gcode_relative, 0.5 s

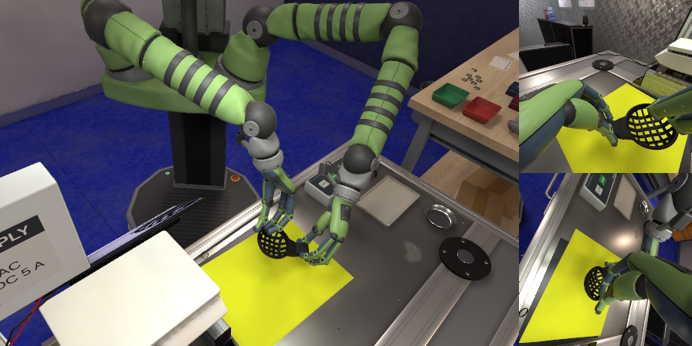R 654 266 943, 53 -23 -82, -29 85 -43, 15, tips 15 27 146, 23 56 143, 6 57 144. L 650 374 865, 11 -55 -83, -98 -21 1, 29, tips 15 -18 147, 23 -60 144, 7 -64 145. Camera 1203 211 1625, -73 4 -68, -2 100 8

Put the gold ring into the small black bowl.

T1 G91 G1 X-4.5 Y-51.6 Z-7.9 A0.6 B6.6 C-18.7 S15.9
T1 M100 (thumb) -0.8 1.3 0.4
T2 G91 G1 X0.0 Y0.0 Z0.0 A0.0 B0.0 C0.0 S13.8
